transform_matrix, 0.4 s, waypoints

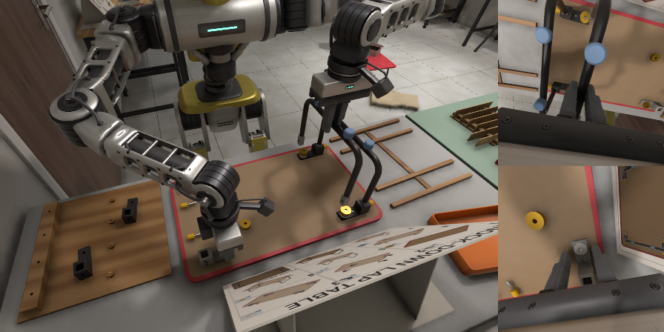R 524 -104 48, 0 0 -100, 100 6 0, 34. L 396 175 217, 0 0 -100, 6 -100 0, 13. Base. Camera 813 -124 591, -67 17 -72, 27 96 -2
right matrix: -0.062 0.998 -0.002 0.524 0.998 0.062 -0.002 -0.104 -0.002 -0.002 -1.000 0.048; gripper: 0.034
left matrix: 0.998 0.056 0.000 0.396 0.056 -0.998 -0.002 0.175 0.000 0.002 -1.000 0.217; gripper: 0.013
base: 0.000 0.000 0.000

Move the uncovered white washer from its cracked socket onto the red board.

right matrix: -0.063 0.998 -0.001 0.524 0.998 0.063 -0.002 -0.103 -0.002 -0.001 -1.000 0.031
left matrix: 0.998 0.056 -0.001 0.396 0.056 -0.998 -0.002 0.175 -0.001 0.002 -1.000 0.217; gripper: 0.000
